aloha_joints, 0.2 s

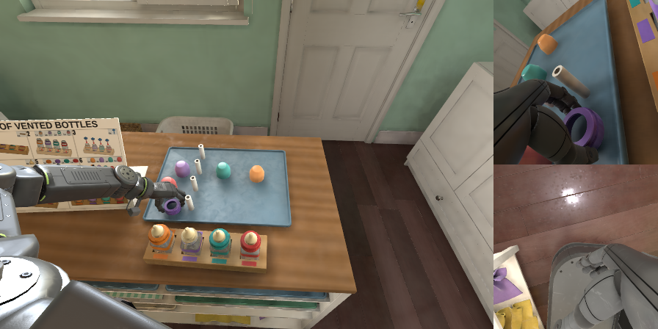R joints 0 26 -72 35 -28 12 -128, 181 -241 505, 47 68 -56, -40 -40 -83, 81, tips 13 -10 103, 18 89 104, 3 90 105, -11 90 102, -24 88 86. L joints 47 71 -94 77 145 -21 -85, 431 419 785, 0 0 -100, -77 64 0, 47, tips 13 -9 105, 20 -69 105, 5 -69 105, -9 -33 52, -18 -33 47. Torso joints 801. Base. Head 22 48. Camera 125 31 1469, 62 25 -74, 38 -93 0
[0.827, 1.245, -1.640, 1.348, 2.539, -0.371, -1.477, 0.58, 0.013, -0.009, 0.105, 0.020, -0.069, 0.105, 0.005, -0.069, 0.105, -0.009, -0.033, 0.052, -0.018, -0.033, 0.047, 0.005, 0.461, -1.249, 0.603, -0.491, 0.202, -2.234, 1.00, 0.013, -0.010, 0.103, 0.018, 0.089, 0.104, 0.003, 0.090, 0.105, -0.011, 0.090, 0.102, -0.024, 0.088, 0.086, 0.801, 0.000, 0.000, 0.000, 0.386, 0.838]

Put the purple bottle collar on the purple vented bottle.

[1.029, 1.378, -1.772, 1.561, 2.282, -0.343, -1.152, 0.40, 0.015, -0.034, 0.100, 0.018, -0.054, 0.103, 0.005, -0.056, 0.102, -0.009, -0.033, 0.051, -0.017, -0.033, 0.047, 0.004, 0.461, -1.247, 0.602, -0.491, 0.203, -2.236, 1.00, 0.013, -0.010, 0.103, 0.018, 0.089, 0.104, 0.003, 0.090, 0.105, -0.011, 0.090, 0.102, -0.024, 0.088, 0.086, 0.801, 0.000, 0.000, 0.000, 0.388, 0.838]
